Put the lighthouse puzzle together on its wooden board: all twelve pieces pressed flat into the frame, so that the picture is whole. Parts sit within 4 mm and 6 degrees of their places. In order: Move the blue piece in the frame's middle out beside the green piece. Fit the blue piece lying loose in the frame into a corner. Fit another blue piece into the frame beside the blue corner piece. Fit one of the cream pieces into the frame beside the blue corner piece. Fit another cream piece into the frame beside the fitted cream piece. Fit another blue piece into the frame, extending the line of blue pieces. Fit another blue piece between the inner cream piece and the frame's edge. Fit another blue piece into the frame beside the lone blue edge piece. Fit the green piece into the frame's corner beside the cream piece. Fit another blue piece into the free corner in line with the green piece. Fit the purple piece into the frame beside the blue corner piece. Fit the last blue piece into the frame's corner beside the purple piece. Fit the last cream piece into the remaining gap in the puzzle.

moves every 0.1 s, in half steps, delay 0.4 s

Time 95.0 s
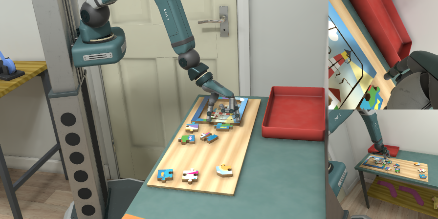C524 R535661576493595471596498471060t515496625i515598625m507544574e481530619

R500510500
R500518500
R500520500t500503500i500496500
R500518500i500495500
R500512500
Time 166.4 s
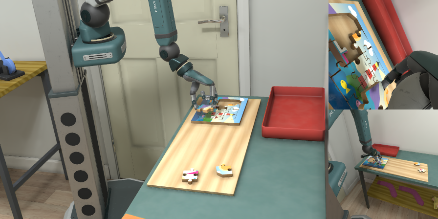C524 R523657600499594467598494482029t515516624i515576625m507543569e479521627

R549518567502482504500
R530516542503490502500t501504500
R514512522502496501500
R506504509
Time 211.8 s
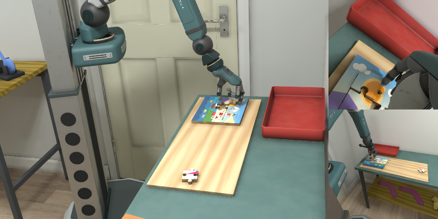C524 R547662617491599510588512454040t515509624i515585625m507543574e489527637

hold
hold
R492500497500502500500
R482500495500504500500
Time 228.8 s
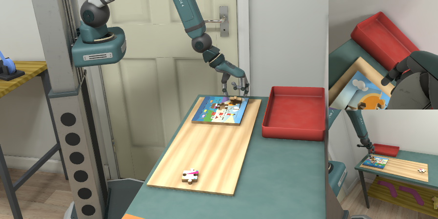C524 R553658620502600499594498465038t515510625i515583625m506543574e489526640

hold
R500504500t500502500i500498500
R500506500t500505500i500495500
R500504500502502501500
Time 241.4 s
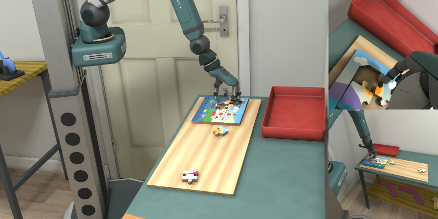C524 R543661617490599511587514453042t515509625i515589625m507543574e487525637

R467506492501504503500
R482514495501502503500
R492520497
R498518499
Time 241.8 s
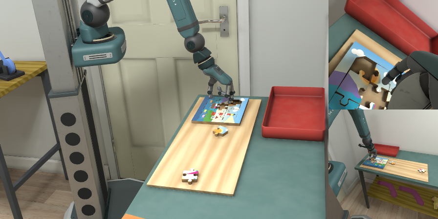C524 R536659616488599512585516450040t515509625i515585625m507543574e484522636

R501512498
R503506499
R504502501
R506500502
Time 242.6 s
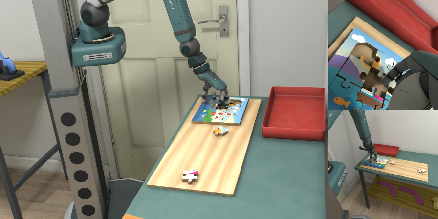C524 R532663615487598513584518449040t515509625i515584625m507543574e485524634

hold
hold
hold
R497500501
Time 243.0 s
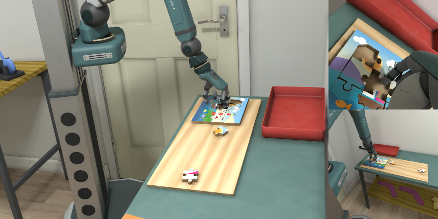C524 R533663616487598513584518450039t515509625i515584625m507543574e485524634

R494498501i500500501
R493490503
R496482507
R500484517500496500500
R506492526500494500500
R508506524500494500500i500500499
R506514516
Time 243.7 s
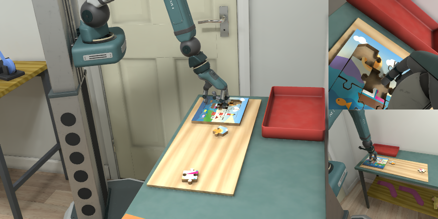C524 R532662616487598513584518450039t515510625i515584626m507543574e485523634

R503514507
R502510504
R503506502500498500500
R506504502
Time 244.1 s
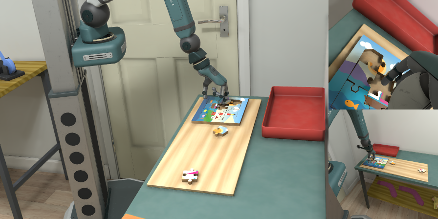C524 R533661620486598513586518452039t515510625i515584626m507543574e484522637

R508500503
R508500503
R505500503500498500500
R502500504
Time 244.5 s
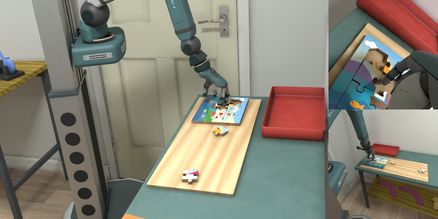C524 R533663621486598513586518453039t515510625i515584625m507543574e486524637

hold
hold
R498500499
R497498498500502500500
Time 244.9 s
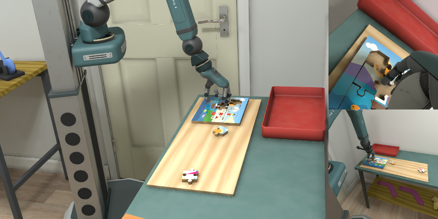C524 R535663621486598512587518454039t515510625i515584625m507543574e487524637

R493490496
R492482497
R494480498
R498484499
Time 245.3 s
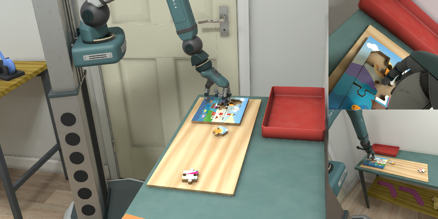C524 R535663621486598512587518454039t515510625i515584625m507543574e487524637

R498492499
hold
hold
hold
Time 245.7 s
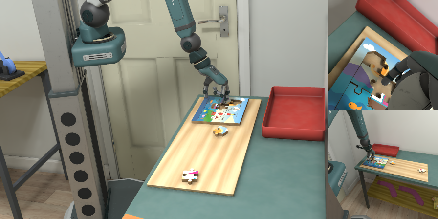C524 R533660621486598512587518453039t515510625i515584625m507543574e485522638

R500498486496504492500
R496498466492506483500
R492496437483512472500
R491496414479516464500
R491494395478518465500
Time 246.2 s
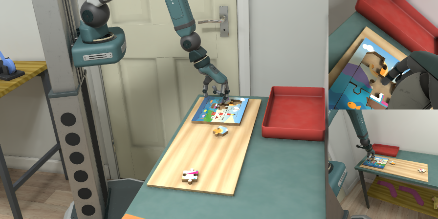C524 R533659621486598512587518453039t515510625i515584625m507543574e484521638

R493496386479518474500
R494500380486518488500
R495506378494516501500
R498510382504516512500
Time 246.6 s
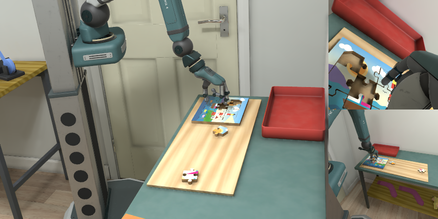C524 R533658609505600503584498446039t515510625i515584625m507543574e482522632

R501514392511514520500
R498512417512510518500
R499508444508506513500
R496504473
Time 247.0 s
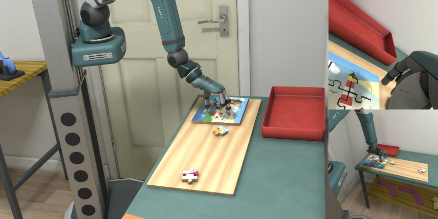C524 R533658585514599492576484437039t515510625i515584625m507543574e480527621

R497500491501500503500
hold
hold
R500510500501502498500t500503499i500494500
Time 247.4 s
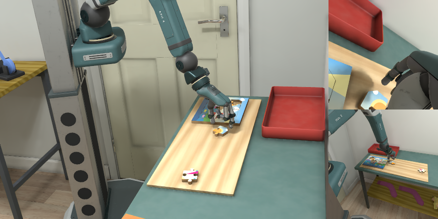C524 R533661568503600499572497431039t515510625i515584625m507543574e478531614

R500520500
R500524500t500504500
R500520500t500504500i500495500
R500512500t500504500i500495500
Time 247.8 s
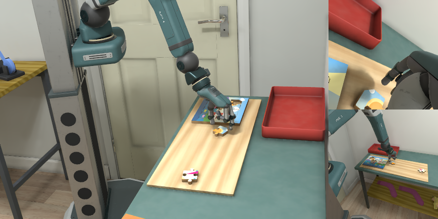C524 R532661567501600499572499431039t515510625i515584625m507543574e477532614

R500504500t500504500
Rt500504500i500496500
Rt500504500i500496500
R500494500t500504500i500496500
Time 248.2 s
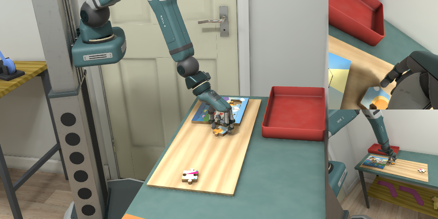C524 R532665567502600500572498430032t515514624i515578625m507543574e479535613

R500488500t500501500i500499500
R501480503t500502500i500498500m500500498
R502472511497498498500t500504500i500496500m500500497
R511468534490492490500
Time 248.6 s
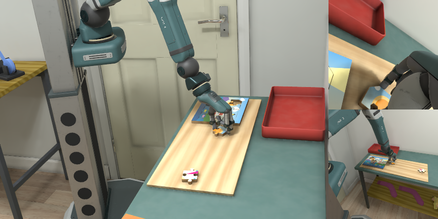C524 R532666567502600500572498430026t515517624i515573625m507543574e479535612

R521472562484488484500m500500497
R532476592481482478500i501496499
R540480612481476478500t500504499
R544488620486472485500
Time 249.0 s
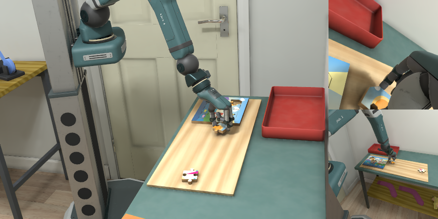C524 R533662568503600499572497431025t515518624i515573626m507543572e478532614

R546496621493472496500
R552506620503472509500
R553514618510472521500
R549522606511474527500
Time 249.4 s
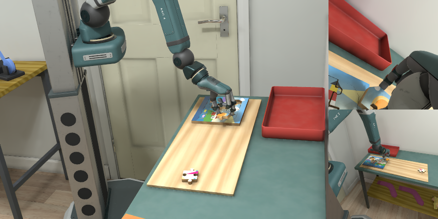C524 R539656584517598488578479441025t515518625i515572625m507543570e481528622

R540524587511478527500
R527520557508486520500
R515514532505494511500
R505508513
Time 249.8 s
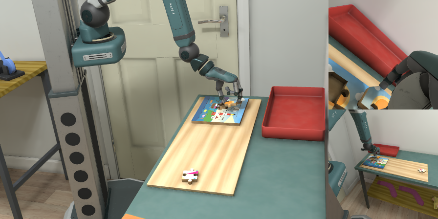C524 R548657608515599491589483458025t515518624i515572625m507543570e487527633

hold
hold
hold
R500502500
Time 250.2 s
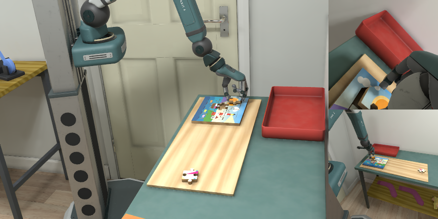C524 R553661620502600497595498468025t515518624i515572625m507543570e491529639

R500506500
R500506500
R500506500
hold
hold
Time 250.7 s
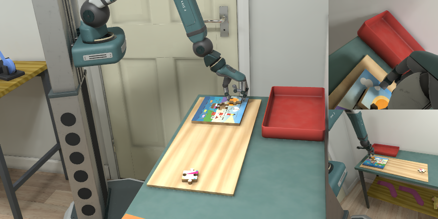C524 R554662621501600498595498468025t515518624i515572625m507543570e492529640

Rt500503500i500497500
R500500500t500501500i500499500
R500498500t500499500i500501500
R500496500t500497500i500503500
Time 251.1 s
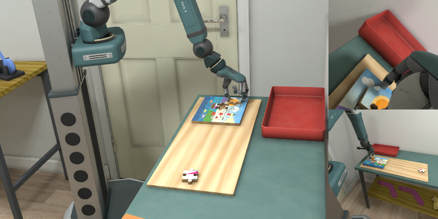C524 R554663621501600498595498468025t515518624i515572625m507543570e492530640

R500486500t500495500i500505500
R496478502t500490500i500511500m500500502
R475478505503500507500t500493500i500509500m500500503
R454486507505502513500t500496500m500500504
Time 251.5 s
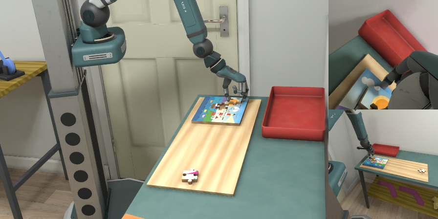C524 R554663621501600498595498468026t515518624i515573626m507543570e492530640

R451494508505502513500
R461502507505502511500
R479510503503500507500
R493518500
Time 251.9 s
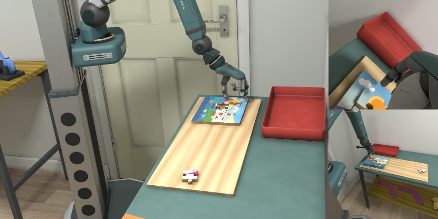C524 R552660622500600498595500468038t515510624i515582626m507543571e490527640

R498522499
R500520500
R500512500
R500506500
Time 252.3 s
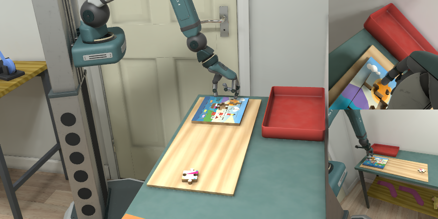C524 R544660623492600501594508467040t515509624i515584625m507543574e488524640

R500494500
R500482500
R500482500
hold
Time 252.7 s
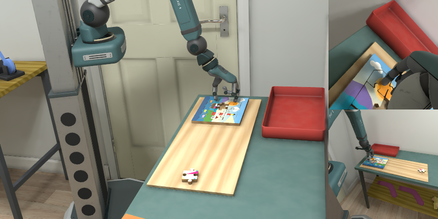C524 R544663623493600501594507467039t515509624i515583625m507543574e489526640

hold
hold
R492498483501508498500t501489500i500512500
R484496460502516494500t501487500i500514500
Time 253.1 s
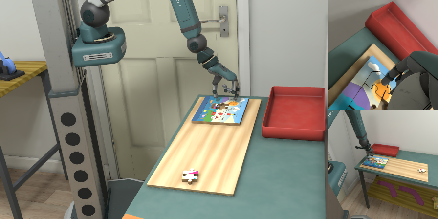C524 R544660623492600501594508467040t515509624i515584625m507543574e488524640

R472496428503528488500
R463496402502538482500
R455494385503546481500t500498500
R452494378505548479500
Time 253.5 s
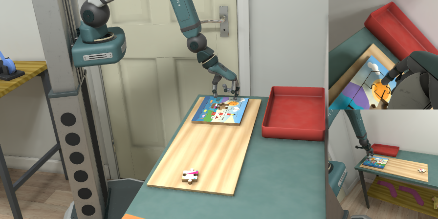C524 R543660622492600502593508465042t515507624i515586626m507543574e487524640

R452494375502546479500
R450496374502546479500
R451496373502544479500
R451496373503544481500
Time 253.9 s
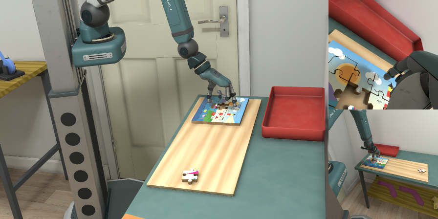C524 R537659604504600505582499443060t515496624i515598626m507543574e483524630

R450498374504542483500
R450498374504540483500
R450502374504540483500
R452504375506538485500
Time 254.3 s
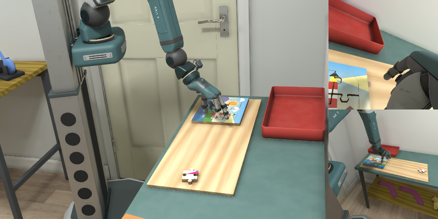C524 R528658580520598503559491420060t515496624i515598626m507543574e476526618

R452508375507538486500
R452508375507536486500
R449510376507534486500
R451510377507534486500
